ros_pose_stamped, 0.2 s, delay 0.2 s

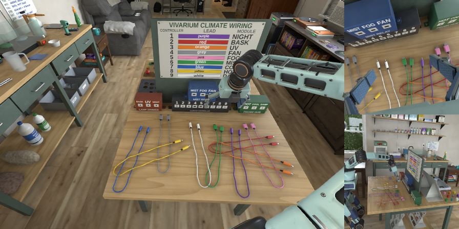R 580 -67 169, 37 2 -93, 4 -100 0, 138. Base. Camera 2 138 669, 72 3 -70, 4 -100 0
pose: {position: {x: 0.5797, y: -0.0672, z: 0.1686}, orientation: {x: -0.982, y: -0.021, z: -0.190, w: 0.006}}
gripper: {position: 0.1380}
base: {forward: 0.0000, left: 0.0000, turn_left: 0.000}

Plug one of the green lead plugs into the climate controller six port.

pose: {position: {x: 0.5811, y: -0.0676, z: 0.1277}, orientation: {x: -0.982, y: -0.025, z: -0.189, w: 0.009}}
gripper: {position: 0.0900}
base: {forward: -0.0002, left: 0.0001, turn_left: 0.000}
